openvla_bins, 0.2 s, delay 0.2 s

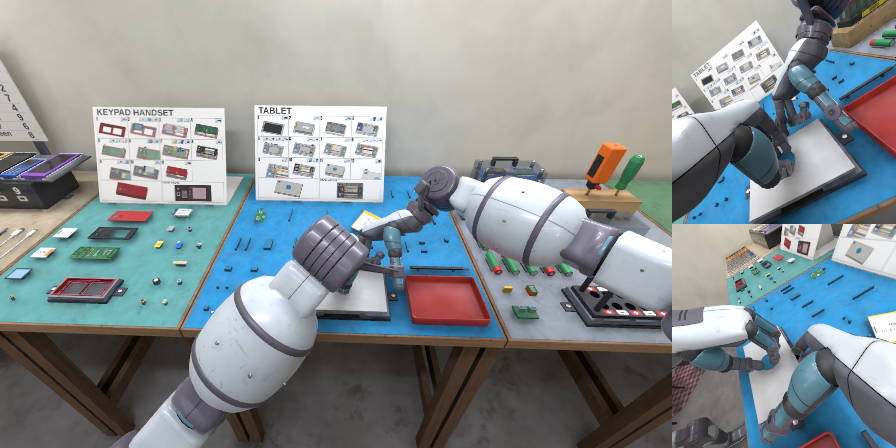R 76 117 689, -26 95 -18, -77 -8 64, 90, tips 21 -14 152, 18 139 148, 8 54 93. L 17 125 668, 0 73 68, -4 68 -73, 14, tips 22 -42 151, 30 -75 155, 6 -77 156. Base. Camera 555, 0 -80 -61

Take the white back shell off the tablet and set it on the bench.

128 130 129 128 128 128 158 128 128 128 128 124 128 128 128 128 128 126 126 128 128 128 0 128 128 128 128 128 128 128 128 128 128 128 128
